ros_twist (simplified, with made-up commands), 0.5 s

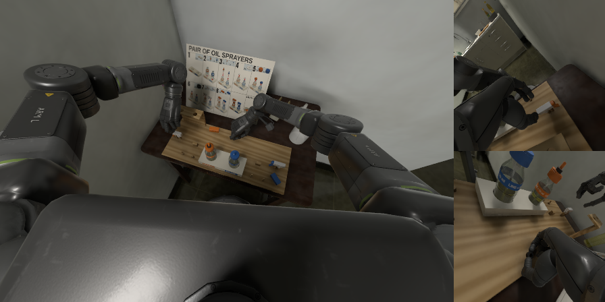R 465 -32 750, 0 0 -100, -42 91 0, 5, tips 18 32 106, 18 60 107, 6 44 72, -10 40 63, -21 39 57. L 440 267 871, 0 0 -100, 96 -27 0, 32, tips 15 -23 124, 23 -70 125, 6 -70 125, -10 -40 66, -21 -39 59. Base. Head 4 64. Camera 58 5 1426, 44 3 -90, 6 -100 0

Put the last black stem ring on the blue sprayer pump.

right_twist: {linear: {x: 0.000, y: 0.000, z: 0.036}, angular: {x: 0.00, y: 0.00, z: 0.00}}
right_gripper: {position: 0.001}
right_thumb: {thumb_x: 0.000, thumb_y: 0.000, thumb_z: 0.000}
right_index: {index_x: 0.000, index_y: -0.002, index_z: -0.001}
right_middle: {middle_x: 0.000, middle_y: 0.000, middle_z: -0.011}
right_ring: {ring_x: 0.000, ring_y: 0.002, ring_z: -0.008}
right_little: {little_x: -0.001, little_y: 0.003, little_z: -0.006}
left_twist: {linear: {x: 0.000, y: 0.000, z: 0.000}, angular: {x: 0.00, y: 0.00, z: 0.00}}
left_gripper: {position: 0.032}
left_thumb: {thumb_x: 0.000, thumb_y: 0.000, thumb_z: 0.000}
left_index: {index_x: 0.000, index_y: 0.000, index_z: 0.000}
left_middle: {middle_x: 0.000, middle_y: 0.000, middle_z: 0.000}
left_ring: {ring_x: 0.000, ring_y: 0.000, ring_z: 0.000}
left_little: {little_x: 0.000, little_y: 0.000, little_z: 0.000}
cmd_vel: {linear: {x: 0.000, y: 0.000}, angular: {z: 0.000}}
head: {pan: 0.00, tilt: 0.00}
